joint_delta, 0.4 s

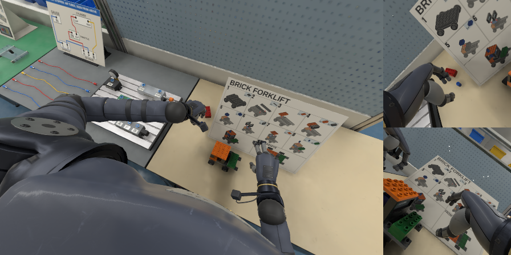R joints -34 14 -17 123 -29 -12 32, 388 -120 905, 62 17 -77, 74 20 64, 76, tips 15 1 125, 24 92 126, 6 92 125, -10 40 66, -21 39 59. L joints 32 50 -68 122 10 -65 65, 448 155 896, 7 -2 -100, -98 18 -8, 32, tips 15 -23 124, 23 -70 125, 6 -70 125, -10 -41 66, -21 -39 60. Torso joints 801. Base. Head 25 62. Camera 108 27 1493, 43 20 -88, 42 -91 0

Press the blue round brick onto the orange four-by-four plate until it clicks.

Rt500500500i500500500m500500500r500500500l500500500 L493390518384475416567499t500500500i500501500m500500500l500500500 B500500500 E499500
